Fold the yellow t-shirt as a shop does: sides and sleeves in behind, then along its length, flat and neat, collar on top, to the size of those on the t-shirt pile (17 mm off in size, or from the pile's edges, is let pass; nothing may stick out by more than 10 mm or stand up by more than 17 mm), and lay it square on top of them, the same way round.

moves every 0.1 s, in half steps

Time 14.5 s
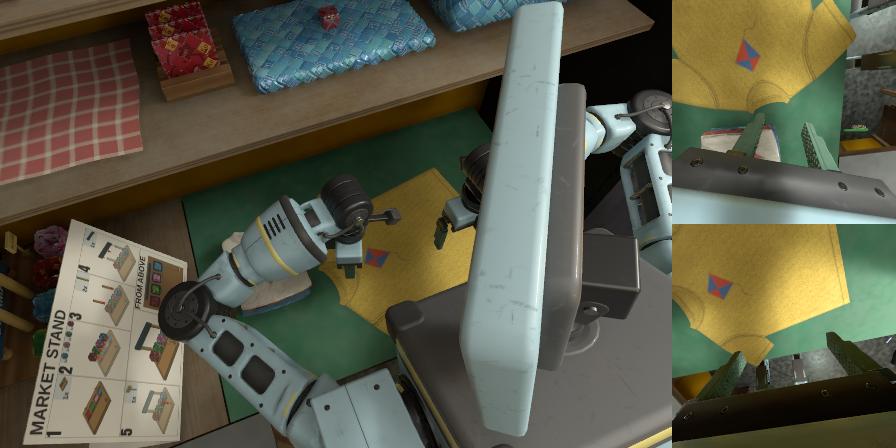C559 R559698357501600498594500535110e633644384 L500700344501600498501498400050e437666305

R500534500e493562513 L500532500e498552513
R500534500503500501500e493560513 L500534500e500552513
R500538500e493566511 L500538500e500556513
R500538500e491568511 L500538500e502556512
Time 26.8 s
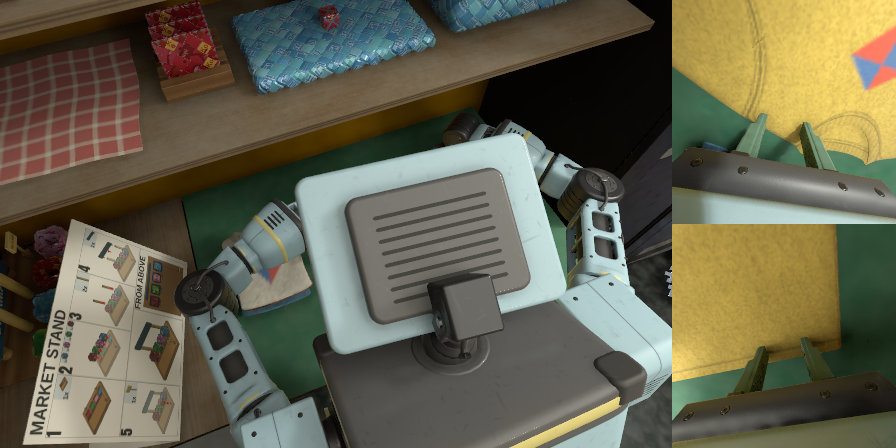C559 R566744424500600500449500586045e625686374 L485744376500600500551500414045e432687319

R500504500 L500504500
hold
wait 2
R500502500 L500502500
R500504500 L500504500
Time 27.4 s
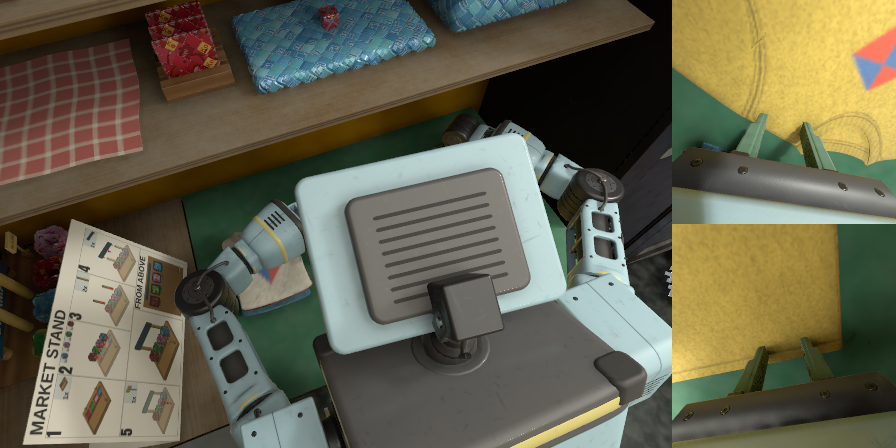C559 R566745424500600500449500586045e625686374 L485745376500600500551500414045e432687319

hold
L500504500
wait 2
R500502500
R500504500
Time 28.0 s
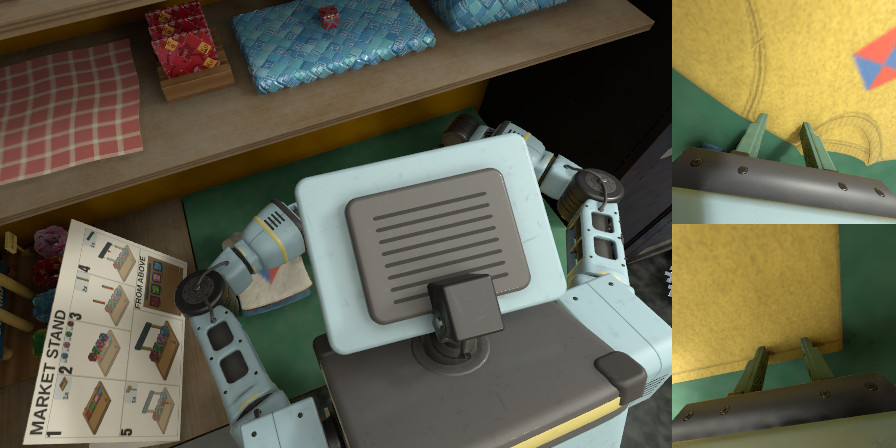C559 R566745424499600500449500586045e625686374 L485745376500600500551500414045e432687319

R500504500
hold
hold
R500504500
R500506500
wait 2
R500506500500500500490 L500504500500500500490
hold
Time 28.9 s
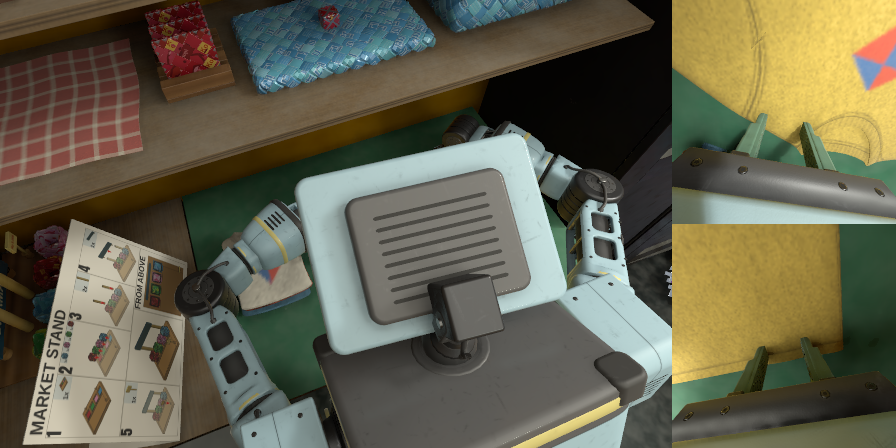C559 R566746424499600500449500586045e625686374 L485745376500600500551500414040e432687319

hold
hold
hold
hold
R500506500500500500491 L498504501500500500490
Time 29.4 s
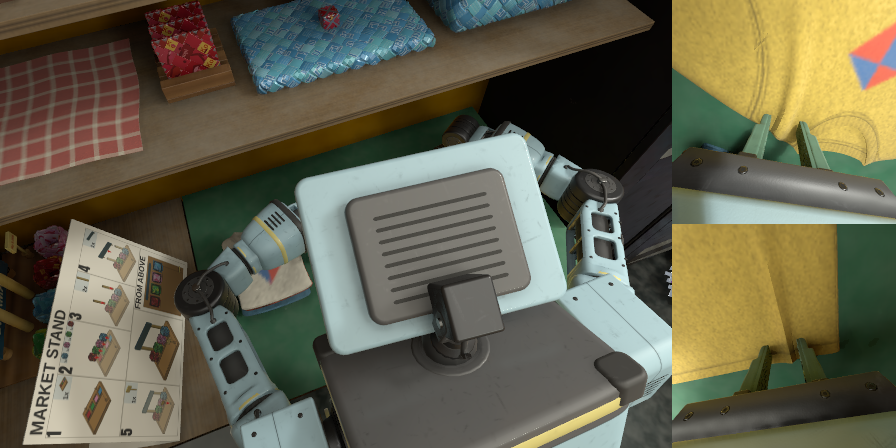C559 R566745424499600500449500586029e625686374 L485745376500600500551500414034e432687319

L498504501500500500490
L500504500500500500490
L500504500
hold
